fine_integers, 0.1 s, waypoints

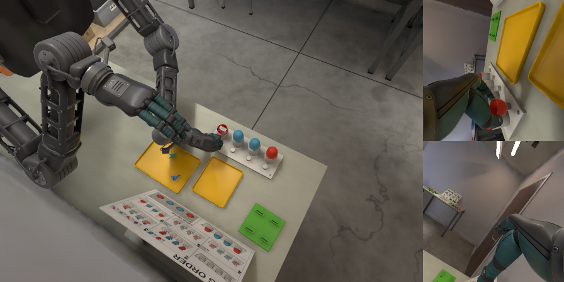R 587 -119 521, 50 1 -87, 87 0 50, 96, tips 15 -12 123, 21 106 124, 4 106 125, -13 107 122. L 542 92 56, 5 71 -70, -100 5 -1, 22, tips 15 -21 125, 16 -72 126, 6 -44 71, -10 -40 63. Base. Camera 842 -290 995, -29 35 -89, 85 53 -7
58685,-11895,52139,19252,19355,5210,9600,1496,-1205,12306,2111,10567,12423,396,10634,12532,-1254,10670,12162,54206,9219,5573,-17003,17837,7033,2234,1510,-2062,12469,1554,-7190,12561,627,-4401,7116,-981,-4017,6349,0,0,0

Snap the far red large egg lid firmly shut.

58678,-11836,52186,19335,19449,5117,9600,1492,-1200,12307,2112,10562,12425,393,10631,12533,-1256,10666,12164,54166,9305,5512,-17005,17839,7033,811,1580,-2553,12406,1506,-6789,12560,627,-4402,6914,-982,-4018,6138,2,3,-1
